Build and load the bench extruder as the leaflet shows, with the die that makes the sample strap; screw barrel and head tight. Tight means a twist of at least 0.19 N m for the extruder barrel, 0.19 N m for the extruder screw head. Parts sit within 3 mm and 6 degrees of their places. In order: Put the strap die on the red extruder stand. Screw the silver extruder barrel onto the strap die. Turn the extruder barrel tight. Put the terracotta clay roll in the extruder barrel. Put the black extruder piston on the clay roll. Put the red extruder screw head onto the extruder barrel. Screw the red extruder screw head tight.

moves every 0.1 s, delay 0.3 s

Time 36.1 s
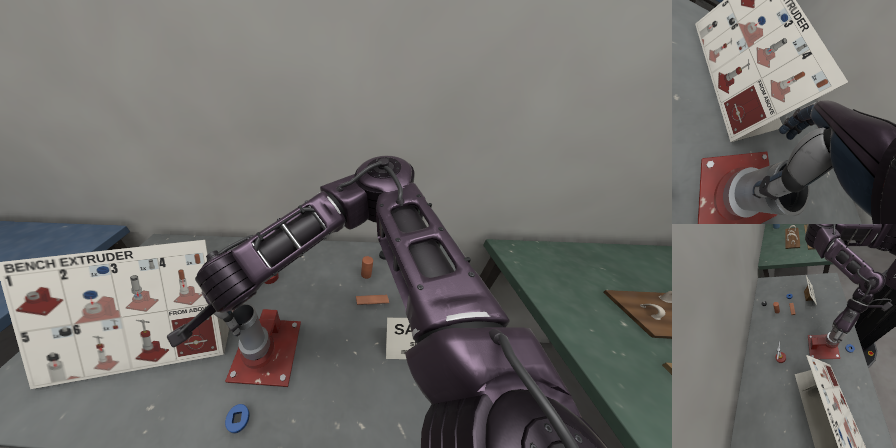C535 R445597315501600500427501568065t517496604i519573605m505574606r491535549l481534545e521537332

R527502508500489500500r500500502
R528504492500489500500t487491500
R521504478500489500500t489483500l501500501
R508503471500489500500t497480500r500500501l501500501
R494501471500490500500t504485500m501500500l500500501
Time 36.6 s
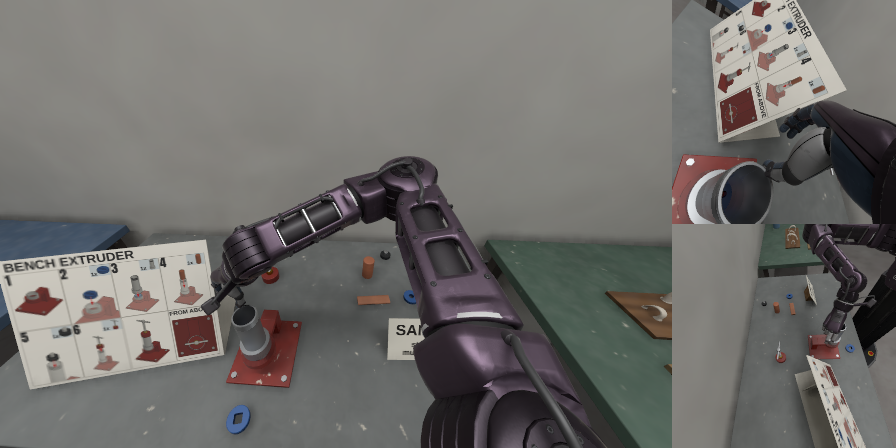C536 R449597323500600500416500555043t513519604i519574605m505575606r491534554l482533548e530537332

R483501477500490500500t508492500l500500502e481497499
R477500484500490501500t511499501
R473500497501490501500t510505502
R474501510500490500500t505509501
R486501521500490500500t499511501
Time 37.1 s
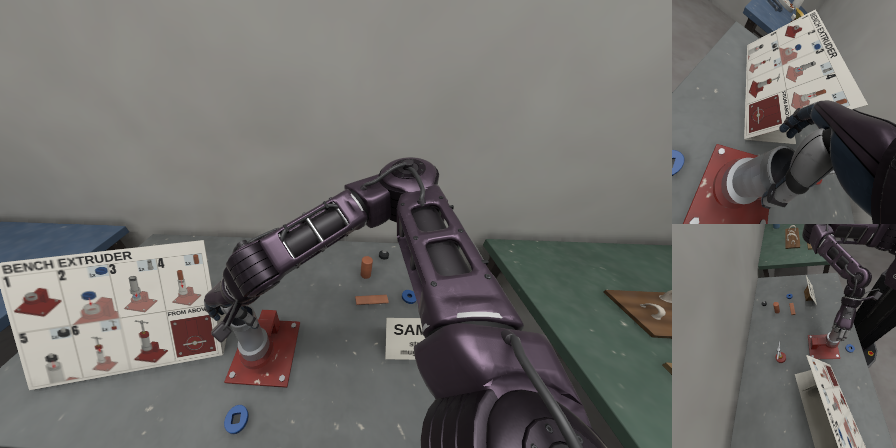C536 R449598311500600500407500538071t507492603i519574605m506575606r491534556l482533549e530538333

R501501526500490500500t494511501
R516502522501490500500t489507501
R527503511500489501500t485498500
R529505495500489500500t485488500
R525505481500489500500t491480500e518500499
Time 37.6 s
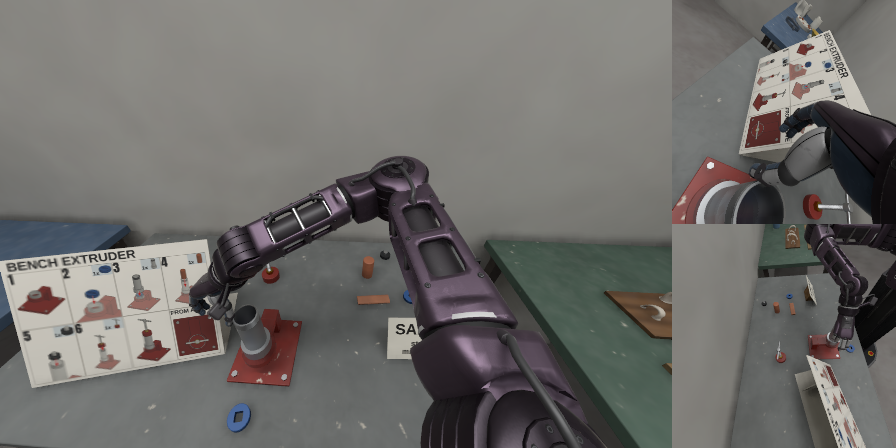C535 R443597318500600500402500522050t526512604i519574605m506575606r491534556l482533550e527537333

R512503472500489501500t501479500
R499500469500490500500t508486500
R486500474500490500500t511494500
R477500482500490500500t512500501
R473500495500490500500t508507501
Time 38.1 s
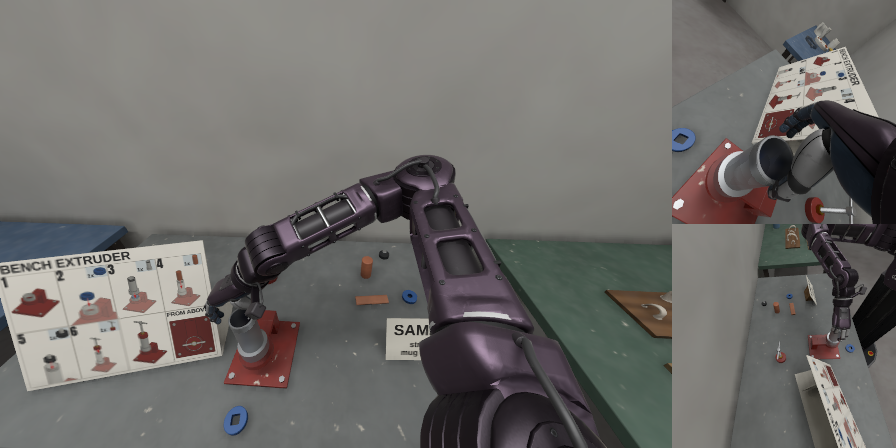C536 R451598312500600500400500503064t501499603i519574605m506575606r491534556l482533550e535536332

R475501509500490500500t501510501
R484501523500490501500t495510501
R496501532500490501500t492508501
R516503532500489500500t489501501
R533504522500489500500t489493500
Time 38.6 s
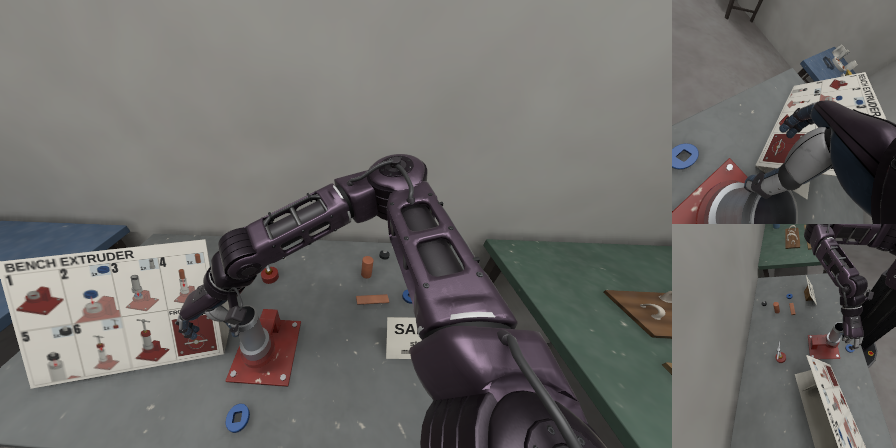C535 R441598309500600500401500486063t527500603i519574605m506575606r491534556l482533550e526536333

R539503498500489500500t490491499e534505500
R533500478500490501500t493494499e526499498
R517500479500494500500t498499500e516500499
R505500490t502500501e507502500
Rt503501501e501500500
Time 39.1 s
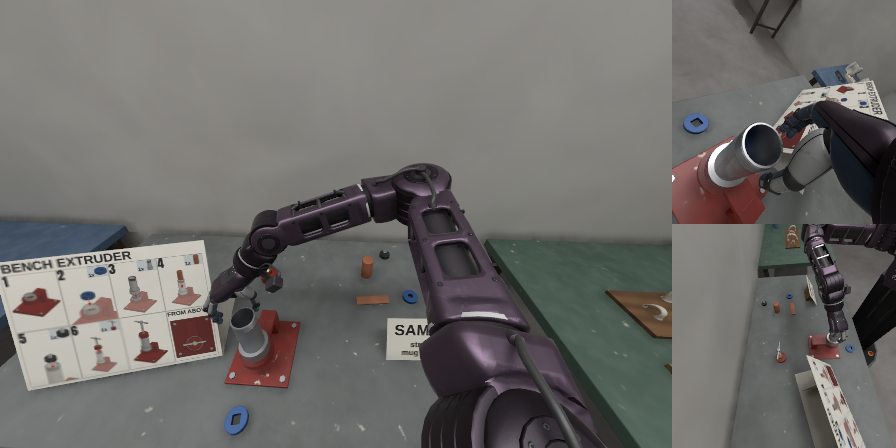C536 R452599316500600500405500468058t511504604i519574605m506575606r491534556l482533550e536540332

hold
R500500499
Rt501505500i500495500m500495500
hold
Ri500495500m500495500
Rt500504500i500495500m500495500
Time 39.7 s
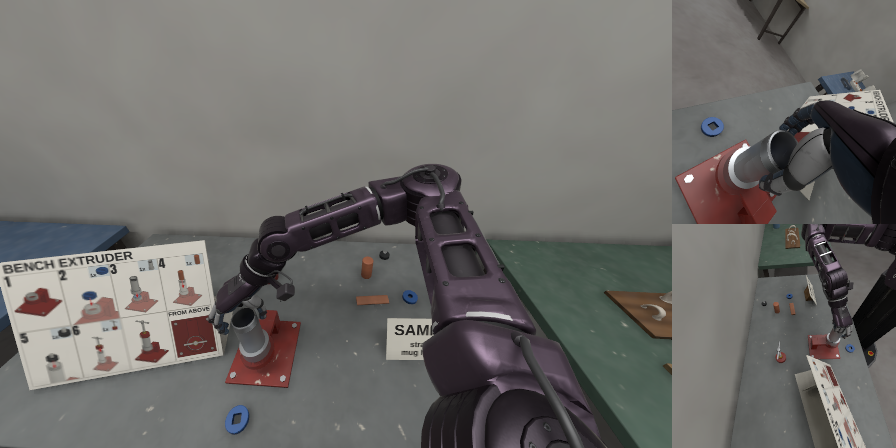C536 R455600312500600500406500465059t512504605i519574605m506575606r491534556l482533550e540540332

Rt500504500i501495500m500495500
Rt500499500i501495500m500494500
Rt500499500i500495500m500494500
Rt500501500i499500500m500499500
Rt501514498i499495499m499495498r500500499l500500499
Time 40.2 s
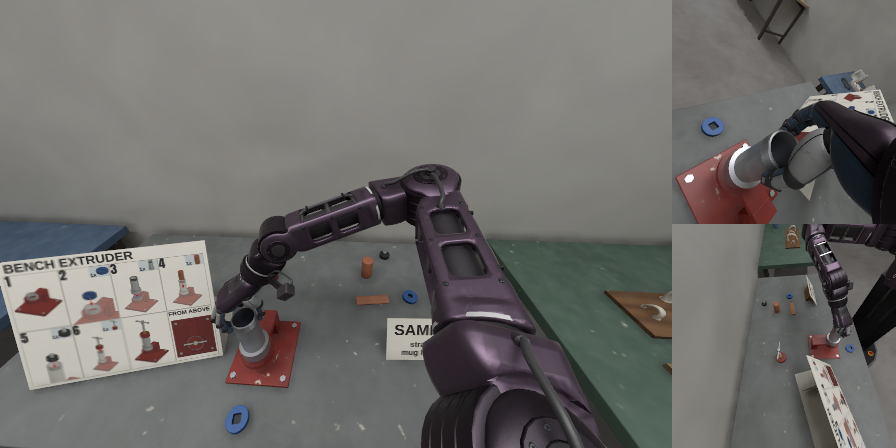C536 R455600312500600500406500465046t513509605i520567605m506568606r491534556l482533550e540540332

Rt502527495i499490498m499490496r500500497l501500498
Rt503535491i499484497m499485495
Rm500484495l501500498
Rt502534490i498482496m500482494r500500498l501500498
Rr500500498
